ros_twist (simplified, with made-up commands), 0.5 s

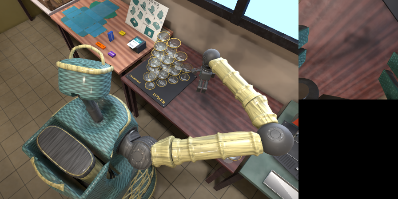R 633 -249 306, 0 1 -100, 94 33 1, 112. Base. Camera -116 -419 1279, 42 33 -85, 57 -82 -3

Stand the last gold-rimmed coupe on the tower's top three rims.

twist: {linear: {x: -0.111, y: -0.196, z: -0.084}, angular: {x: 0.01, y: 0.01, z: -0.01}}
gripper: {position: 0.112}
cmd_vel: {linear: {x: 0.000, y: 0.000}, angular: {z: 0.000}}
